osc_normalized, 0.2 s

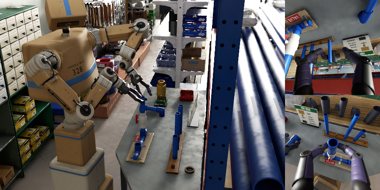R 407 61 1125, 71 31 -63, 40 -92 0, 21, tips 0 -19 146, 0 19 146. L 382 241 1064, 61 -5 -79, 13 99 3, 52, tips 0 35 146, 0 -34 146. Base. Camera 971 -1504 1899, -31 86 -41, 94 33 -1

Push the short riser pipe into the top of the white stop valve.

[-0.003, 0.000, -0.015, 0.000, 0.000, 0.000, 0.91, 0.000, 0.025, -0.012, 0.000, -0.031, -0.019, 0.000, 0.000, 0.000, 0.000, 0.000, 0.000, 0.17, 0.000, 0.000, 0.000, 0.000, 0.000, 0.000, 0.000, 0.000, 0.000]
